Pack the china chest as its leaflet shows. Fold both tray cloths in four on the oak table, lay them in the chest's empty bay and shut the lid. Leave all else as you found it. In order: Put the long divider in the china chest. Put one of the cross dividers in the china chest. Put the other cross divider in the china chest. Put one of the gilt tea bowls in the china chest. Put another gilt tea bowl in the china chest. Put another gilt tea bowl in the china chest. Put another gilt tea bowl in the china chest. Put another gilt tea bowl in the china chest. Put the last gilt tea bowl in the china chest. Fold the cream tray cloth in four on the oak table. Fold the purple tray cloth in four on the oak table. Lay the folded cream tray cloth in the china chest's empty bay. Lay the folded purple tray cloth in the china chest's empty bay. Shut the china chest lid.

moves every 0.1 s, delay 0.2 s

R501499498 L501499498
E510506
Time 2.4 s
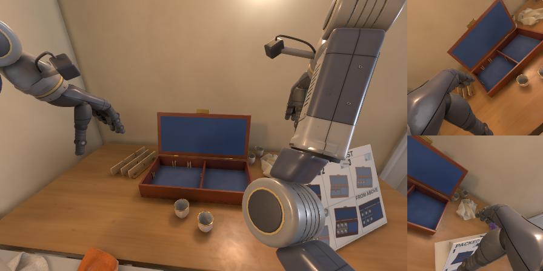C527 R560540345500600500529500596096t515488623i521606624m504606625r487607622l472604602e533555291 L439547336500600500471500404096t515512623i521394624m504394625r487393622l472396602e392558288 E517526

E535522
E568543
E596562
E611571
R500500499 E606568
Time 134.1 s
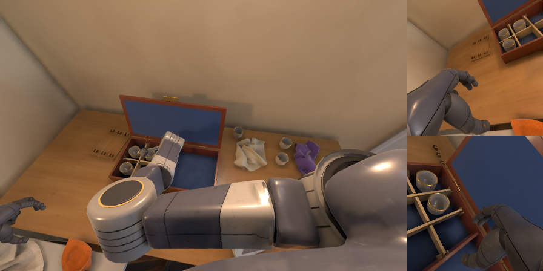C554 R465664346501600500463500593067t515506624i524588626m507588626r490540566l479540559e474569259 L370639266500600500513500401073t515497624i524410626m507409625r490460566l479461559e392548176 E481553

R544496492500497500500t500497500i500503500m500502500e505519492
R544496492500497500500
R544497491500497500500t500497500i500502500m500503500
R545497491499497500500
R545497493499497500500t500498500i500502500m500502500e507520508
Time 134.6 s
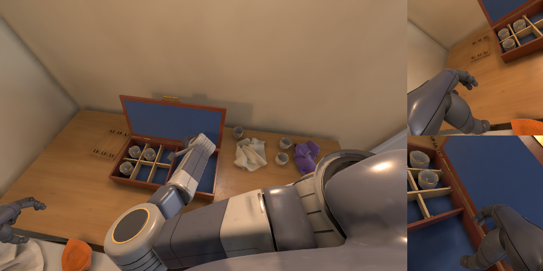C554 R488661342500600501458499591073t515503624i524591626m507591626r490540566l479540559e477582251 L370639266500600500513500401073t515497624i524410626m507409625r490460566l479461559e392548176 E481553

R545498496500497500500i500501500e508520514
R545499498500497500500e511523518
R545500500500496500500e514525524
R545501503499495500500e517525529
R545501505499495500500e521526532
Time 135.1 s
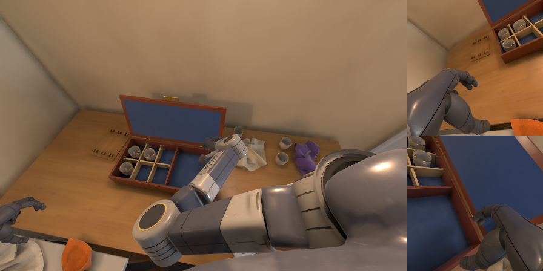C554 R513660339500600501453500588077t515501624i524593626m507593626r490540566l479540559e483595257 L370639266500600500513500401073t515497624i524410626m507409625r490460566l479461559e392548176 E481553

R545501506500496501500e524525532
R543502508500496501500e526523532
R540502511500495500500e528520532
R536503516500496500500e528515532
R530503523500496500500e527509531
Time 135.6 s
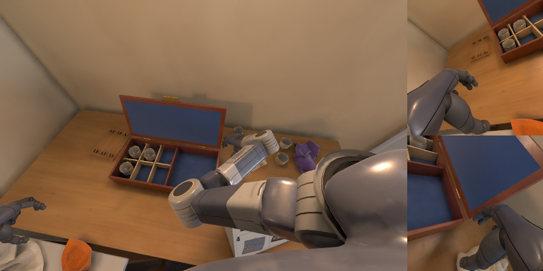C554 R537661343500600500445500583077t515501624i524593626m507593626r490540566l479540559e495609274 L370639266500600500513500401073t515497624i524410626m507409625r490460566l479461559e392548176 E481553

R523504530500497500500e525504532
R519504535501497500500e522499532
R516504538501497500500e521494533
R514504540e521491531
R511505539501499500500e520490528
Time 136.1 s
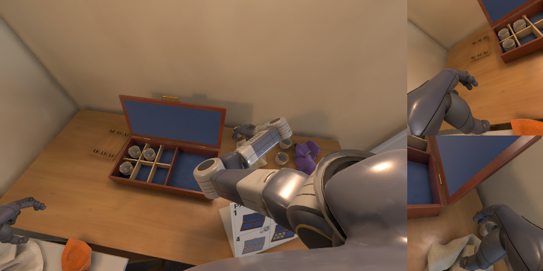C554 R550663359500600500438500579077t515501624i524593626m507593626r490540566l479540559e509613292 L370639266500600500513500401073t515497624i524410626m507409625r490460566l479461559e392549176 E481553

R508506537501498500500e519490525
R506508533e518491521
R503509530e516491517
R500509527
R499509522
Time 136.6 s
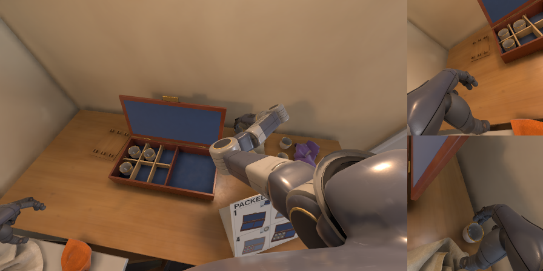C554 R554667379500600499436500577077t515501624i524593626m507593626r490540566l479540559e521608307 L370639266500600500513500401073t515497624i524410626m507409625r490460566l479461559e392549176 E481553

R499508518501500500500
R500506514
R500504509
R500502505
hold
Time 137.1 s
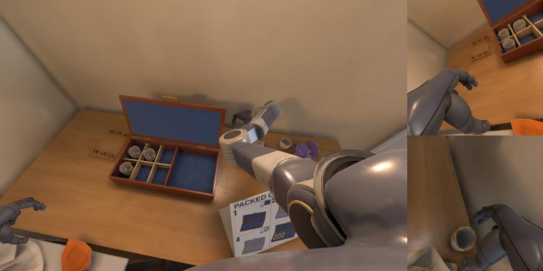C554 R554672390500600500436500577077t515501624i524593626m507593626r490540566l479540559e528605313 L370639266500600500513500401073t515497624i524410626m507409625r490460566l479461559e392549176 E481553

hold
hold
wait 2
R500501499
hold
hold
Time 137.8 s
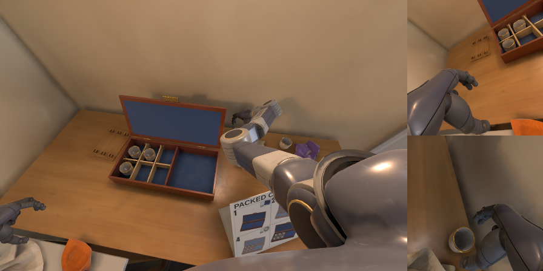C554 R554672391500600500436500577077t515501624i524593626m507593626r490540566l479540559e529605314 L370639266500600500513500401073t515497624i524410626m507409625r490460566l479461559e392549176 E481553

R501501499
R501504499
R501507499
R500510499
R500512499
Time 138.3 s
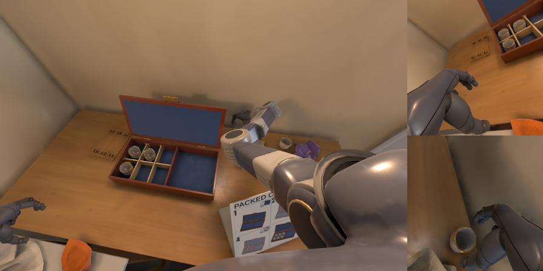C554 R554674391500600500436500577077t515501624i524593626m507593626r490540566l479540559e529605314 L370639266500600500513500401073t515497624i524410626m507409625r490460566l479461559e392549176 E481553

R500514498
R500513498
R500511498
R500507499
R500504499
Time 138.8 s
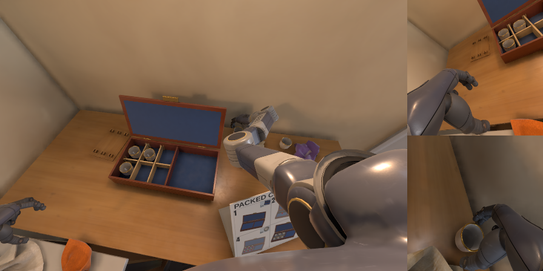C554 R553681391500600500436500577077t515501624i524593626m507593626r490540566l479540559e532607313 L370639266500600500513500401073t515497624i524410626m507409625r490460566l479461559e392549176 E481553

R501502499
hold
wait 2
Rt500505500i500496500m500495500
hold
Rt500505500i500496500
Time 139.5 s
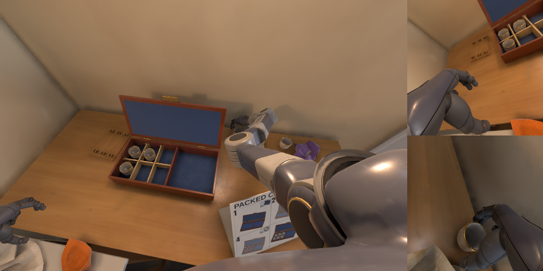C554 R553683390500600500436500577077t515501624i524593626m507593626r490540566l479540559e533608313 L370639266500600500513500401073t515497624i524410626m507409625r490460566l479461559e392549176 E481553

Rt500505500i500496500m500495500
Rt500505500i500496500m500495500
Ri500496500m500495500
Rt500504500i500496500m500495500
Rt500504500i500496500m500495500
Rt500504500i500496500m500494500
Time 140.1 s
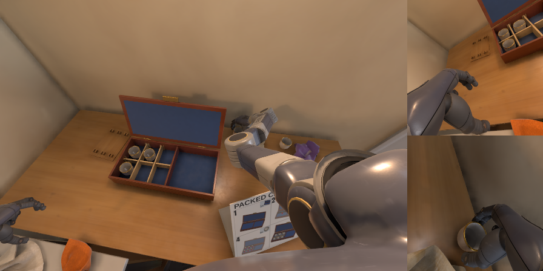C554 R553683390500600500436500577061t515509624i524585626m507584626r490540566l479540559e533608313 L370639266500600500513500401073t515497624i524410626m507409625r490460566l479461559e392549176 E481553

Rt500504500i500495500m500494500
Rt500499500i500495500m500499500
Ri500495500
Rt500501500i500499500m500498499
Rt500508500i500498500m500495499
Rt501514499i500496499m500493498r500500497l500500498
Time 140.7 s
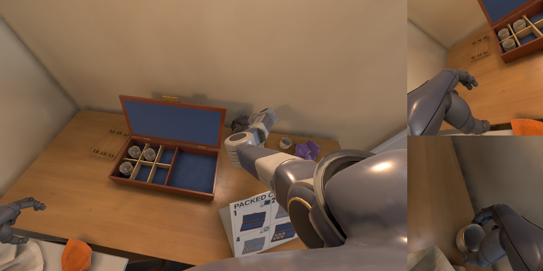C554 R553683390500600500436500577053t515511624i524578626m506579626r490540566l479540559e533608313 L370639266500600500513500401073t515497624i524410626m507409625r490460566l479461559e392549176 E481553

Rt501517498i499494499m500492498
Rr500500497l501500497
Ri499493499m500491498r500500497
Rl501501498
Rr500500497l500500498
hold
Rr500501497l500500498e498493505
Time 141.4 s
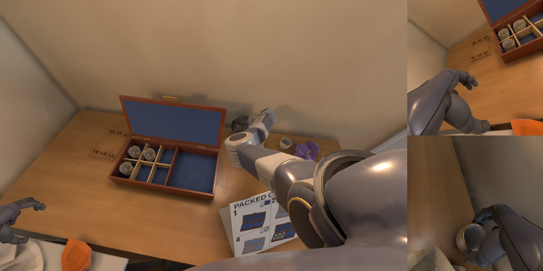C554 R553683390500600500436500577049t515513624i524578625m506577625r490540561l479540555e533608313 L370639266500600500513500401073t515497624i524410626m507409625r490460566l479461559e392549176 E481553

Re496487510
Re496484512
Rr500501498l500501498e498483512
Re499483511
Re501483512
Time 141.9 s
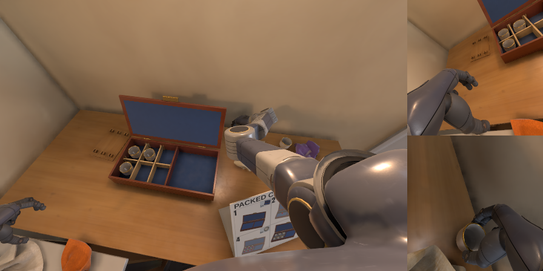C554 R553683390500600500436500577049t515513624i524578625m507577625r490541558l479540553e531603316 L370639266500600500513500401073t515497624i524410626m507409625r490460566l479461559e392549176 E481553

Rr500501499l500501499e502482512
Re504482511
Re505482510
Re506485509
hold
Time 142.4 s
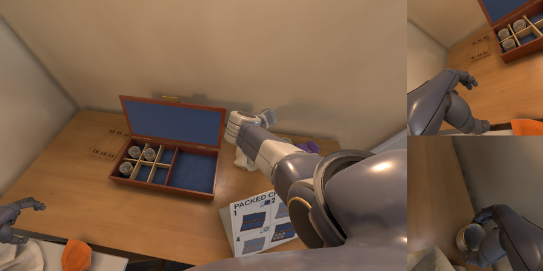C554 R553683390500600500436500577049t515513624i524578625m507577625r490542556l478542551e531593322 L370639266500600500513500401073t515497624i524410626m507409625r490460566l479461559e392549176 E481553

hold
R501497499
R500493499
R500488500
R500484499
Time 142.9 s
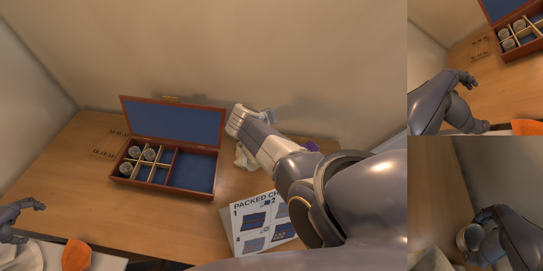C554 R553682390500600500436500577049t515513624i524578625m507577625r490542556l478542551e532589324 L370639266500600500513500401073t515497624i524410626m507409625r490460566l479461559e392549176 E481553

R501479498
R501476496e489484503
R501476491e487483502
R502477485e484485499
R502480478e484488498
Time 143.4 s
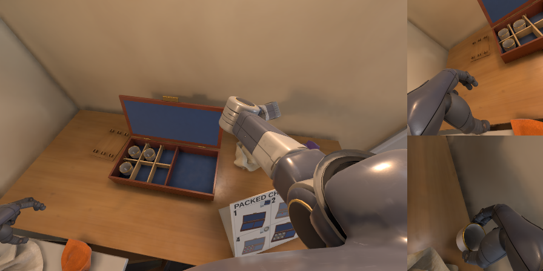C554 R553672389500600500436500577049t515513624i524578625m507577625r490542556l478542551e527583325 L370639266500600500513500401073t515497624i524410626m507409625r490460566l479461559e392548176 E481553

R502483472e482488496
R500486466e480490494
R497489462499501500500e479492492
R494491461499502500500e477491490
R491492460500503500500e478492489
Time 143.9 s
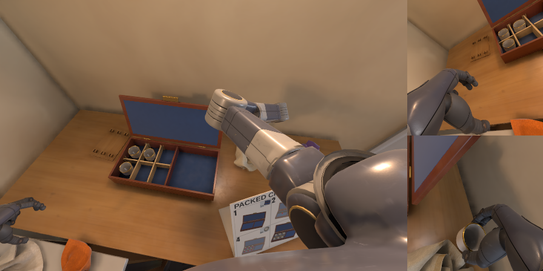C554 R553662375500600501437500577049t515513624i524578625m507577625r490542556l478542551e517576323 L370639266500600500513500401073t515497624i524410626m507409625r490460566l479461559e392548176 E481553

R488495459500503500500e476494486
R486496459499503500500e476496484
R484496461499504501500e476492484
R481496464499504501500e476491482
R477497470499504500500e475489479
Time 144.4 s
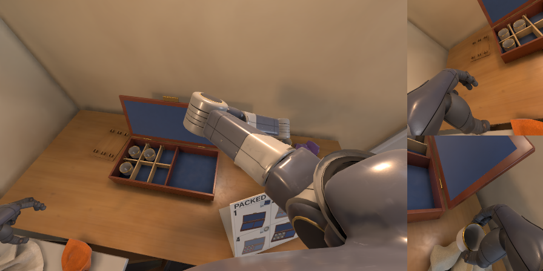C554 R547659352500600500441500581049t515513624i524578625m507577625r490542556l478542551e504572316 L370639266500600500513500401073t515497624i524410626m507409625r490460566l479461559e392549176 E481553

R472498477500505500500e475487476
R466499484500505500500e473482472
R462499490499505500500e472487464
R459500493499505500500e468498450
R458500496500505500500e471500446
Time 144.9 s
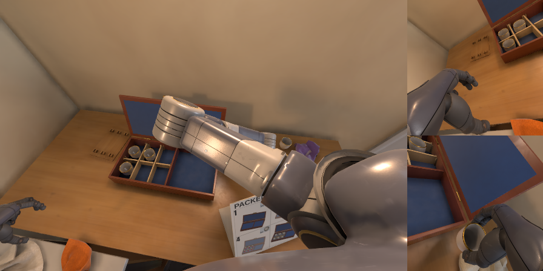C554 R530658340500600500449500586049t515513624i524578625m507577625r490542556l478542551e489565303 L370639266500600500513500401073t515497624i524410626m507409625r490460566l479461559e392548176 E481553

R457499498500505500500e478496449
R457499500500505500500e485492456
R458500502500505500500e490493462
R458501504501504501500e494489473
R457501507501503500500e497490480
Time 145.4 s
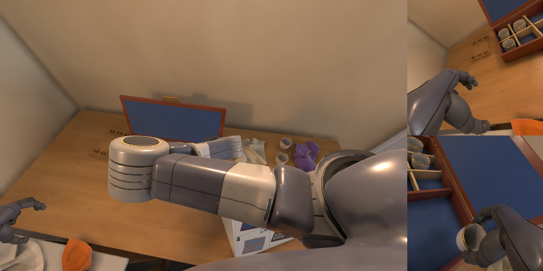C554 R506658338500600499458501591049t515513624i524578625m507577625r490542556l478542551e476563277 L370639266500600500513500401073t515497624i524410626m507409625r490460566l479461559e392549176 E481553

R457501508500503500500e498493484
R458500508500503500500e499487492
R458500508500503500500e500486498
R458501509500503500500e501488503
R459502508500503500500e503486513
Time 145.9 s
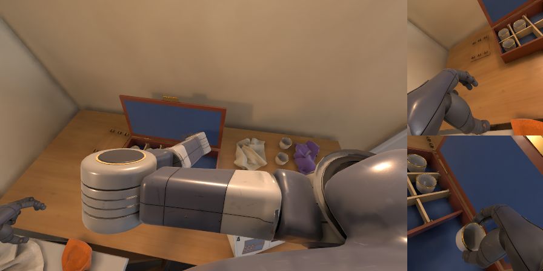C554 R482659342500600499464501593049t515513624i524578625m507576625r490542556l478542551e474557266 L370639266500600500513500401073t515497624i524410626m507409625r490460566l479461559e392549176 E481553

R461501508501503500500e506481523
R465502508501503500500t499515498m500493499r499501500e508484528
R476502505500502500500e506492519
R487501503500501501500e502500507
R492502501e499507497
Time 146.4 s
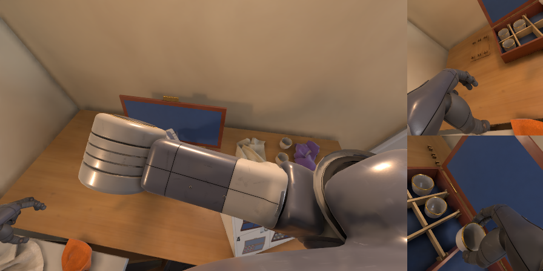C554 R460660347501600500469501595049t515513624i524578625m507577625r490543556l478542551e477548275 L370639266500600500513500401073t515497624i524410626m507409625r490460566l479461559e392548176 E481553

R492502500500500501500e497511493 Le500501500
R493503500500501500500t502515498
R496505502e496518489
R497506500500501500500e499511497
R498504501e499510497
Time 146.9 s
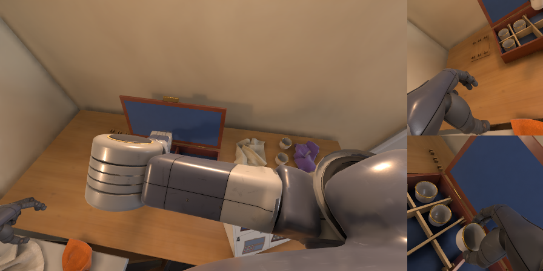C554 R454662348501600500470500595049t514513624i524578625m507577626r490543556l478542551e475554272 L370640266500600500513500401073t515497624i524410626m507409625r490460566l479461559e392549176 E481553

R501504500
hold
hold
hold
hold
hold
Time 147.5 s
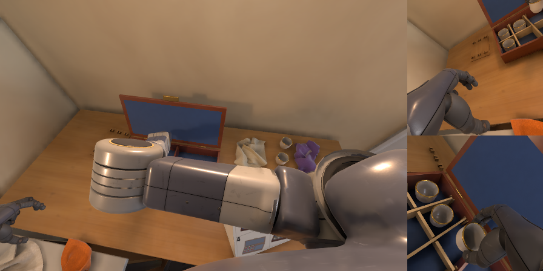C554 R453664349500600500471500596049t515514624i524578625m507577626r490543556l478542551e475557272 L370639266500600500513500401073t515497624i524410626m507409625r490460566l479461559e392548176 E481553

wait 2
R503498499
hold
R502499500
hold
R502501499
R502503499
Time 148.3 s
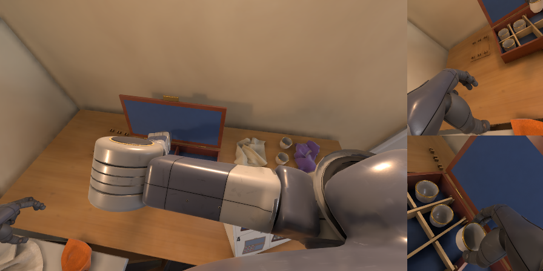C554 R453663349500600500471500596049t515514624i524578625m507577626r490543556l478542551e475556272 L370639266500600500513500401073t515497624i524410626m507409625r490460566l479461559e392548176 E481553

R502508499t502515498e498517492 Le499500500
R502513500
R501516499e500525491
R502517500e501528491
R502517499e502527491
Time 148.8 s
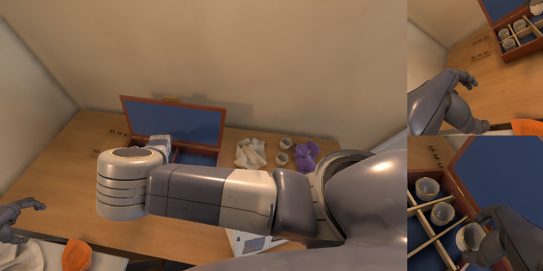C554 R453668348500600500470500596049t515514624i524578625m507577626r490543556l478542551e475563270 L370639266500600500513500401073t515497624i524410626m507409625r490460566l479461559e392549176 E481553

R502515499e503525492
R501512499e503521494
R501509499e503517495
R502507499e503514495
R502506499e503512496
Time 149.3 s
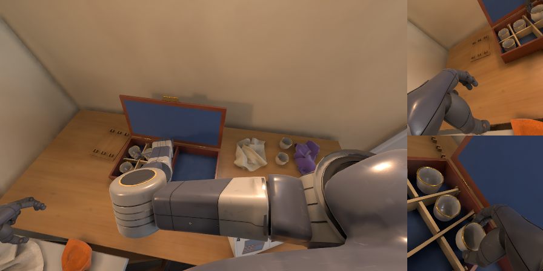C554 R453677349500600500471500596049t516514624i524578625m507577626r490543556l478542551e476576266 L370639266500600500513500401073t515497624i524410626m507409625r490460566l479461559e392548176 E481553

R502505499e503511497
R502503500e503510497
hold
R501500499
hold
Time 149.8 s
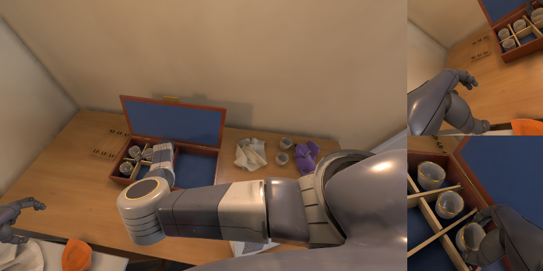C554 R453680349500600500471500596049t516514624i524578625m507577626r490543556l478542551e478582264 L370639266500600500513500401073t515497624i524410626m507409625r490460566l479461559e392549176 E481553

hold
hold
Rt500507499i500496500m500496499
Rt501500500i500499500m500499500
Rt500499500i500502500m500502500
Rt500498500i500503500m500503500
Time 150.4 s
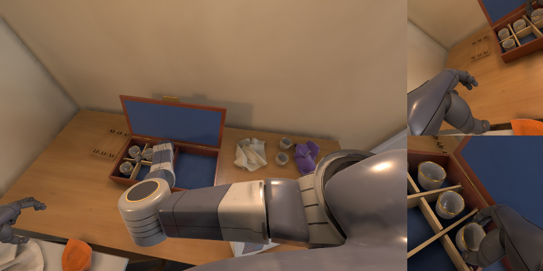C554 R453681348500600500471500596050t516513624i524578625m507577626r490543556l478542551e478583264 L370639266500600500513500401073t515497624i524410626m507409625r490460566l479461559e392549176 E481553

Rt500497500i500504500m500504500
Ri500503500m500503500
Rt500497500
hold
Rt500499500m500501500
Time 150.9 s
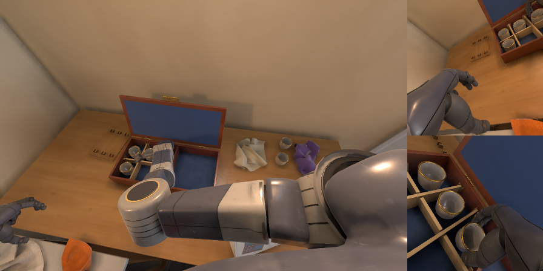C554 R453681348500600500471500596057t516509624i524582625m507581626r490543556l478542551e478583264 L370639266500600500513500401073t515497624i524410626m507409625r490460566l479461559e392549176 E481553

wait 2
R502497499
R502494499
R502490499t500501500m500502500r500499502l500499501
R502486500r500500504l501497503
R501482500r500499504l500499504
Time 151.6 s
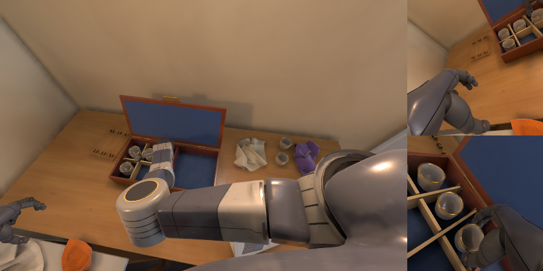C554 R453679348500600500471500596059t516508624i524583625m507582626r490543556l478542551e477582264 L370639266500600500513500401073t515497624i524410626m507409625r490460566l479461559e392549176 E481553

R503479499500501500500t499501500i500501500l501499503
R507478498r501497504l500501504e495481496
R512480497500502500500t499500500i500502500m500501500r500498504l501499505
R519484495500504500500r500499504
R526486494500505500500t500498500i500503500m500503500r500500502
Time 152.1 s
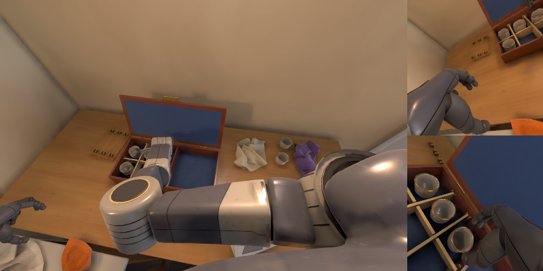C554 R455668348500600500472500596059t515509624i524584625m507584626r490541562l478540556e475574261 L370639266500600500513500401073t515497624i524410626m507409625r490460566l479461559e392548176 E481553

R534490493500507500500r500500502
R540492492500508500500t500497500i500503500m500503500
R543494491500509500500
R543494490500509500500t500496500i500503500m500503500
R543494490500509500500t500497500
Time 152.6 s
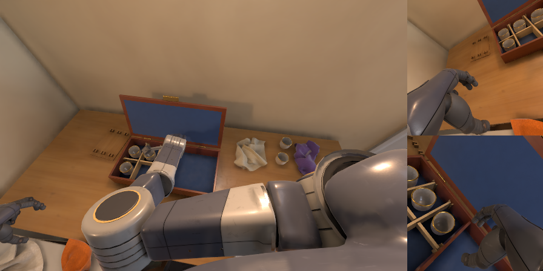C554 R472662345500600500484500599065t515507624i524587625m507587626r490540566l479539559e474570255 L370639266500600500513500401073t515497624i524410626m507409625r490460566l479461559e392548176 E481553

R544495490500509499500t500496500i500503500m500503500e502505491
R544495490500509499500e502504494
R543495491500509500500t500497500i500503500m500503500e502506495
R543495492500509500500
R543495493500510500500t500498500
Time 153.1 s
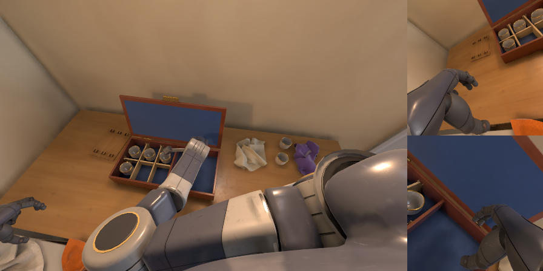C554 R495660340500600500502500600073t515503624i524591625m507591626r490540566l479539559e476574248 L370639266500600500513500401073t515497624i524410626m507409625r490460566l479461559e392549176 E481553

R544496495499512500500
R544498498499513500500
R544499502500514500500
R544499504500514500500
R544499505500515500500e500502530
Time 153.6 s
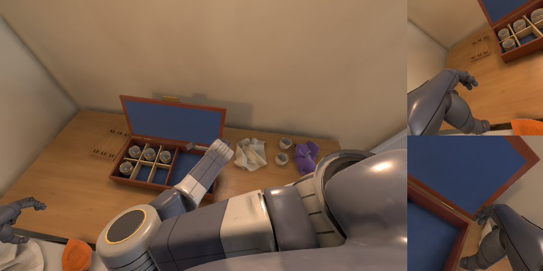C554 R519658338500600500524500597077t515501624i524592625m507592626r490540566l479539559e477579250 L370639266500600500513500401073t515497624i524410626m507409625r490460566l479461559e392549176 E481553

R544499506500516499500e500498534
R543500506500516500500e502499535
R543500506500516500500e506502536
R544500506500516500500e508501538
R544500506500515500500e510500539
